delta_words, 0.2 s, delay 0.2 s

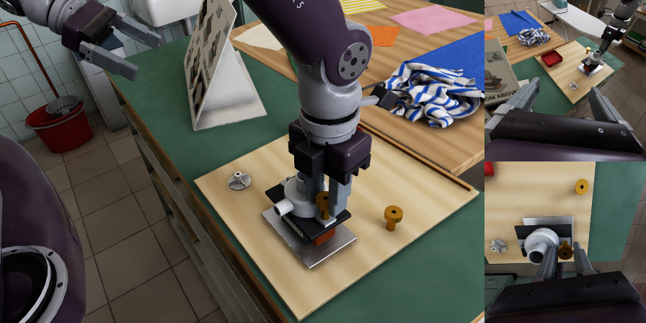R 69 388 353, 0 100 0, 63 0 -77, 32. L -214 246 604, 82 56 -14, -23 8 -97, 94. Base. Camera 1393, -9 65 76, 99 14 0

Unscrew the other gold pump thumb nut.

R right 0 tipaway 0 close 32 L right 0 B500500500
